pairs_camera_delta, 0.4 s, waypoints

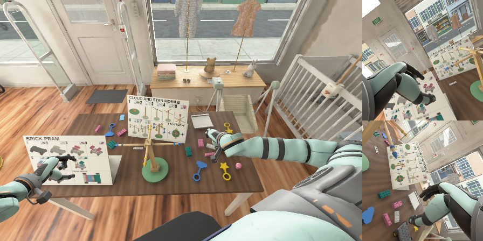R 147 98 690, 13 47 87, -44 -76 48, 50, tips 13 8 105, 20 70 105, 5 71 105. L -390 169 526, 24 36 90, 20 89 -41, 28, tips 12 -11 105, 13 -67 105, 5 -37 62. Base. Head -25 46. Camera 858, 0 -69 -72

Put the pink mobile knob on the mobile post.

R: position x=+120 y=+51 z=+65 rotation rx=-6.2 ry=+11.2 rz=+21.4 grip=+1 thumb thumb_x=+0 thumb_y=+0 thumb_z=+0 index index_x=+0 index_y=+0 index_z=+0 middle middle_x=+0 middle_y=-1 middle_z=+0 | L: grip=+1 thumb thumb_x=+0 thumb_y=+0 thumb_z=+0 index index_x=+0 index_y=+0 index_z=+0 middle middle_x=+0 middle_y=+0 middle_z=-1 | base forward=+0 left=+0 turn_left=+0.0
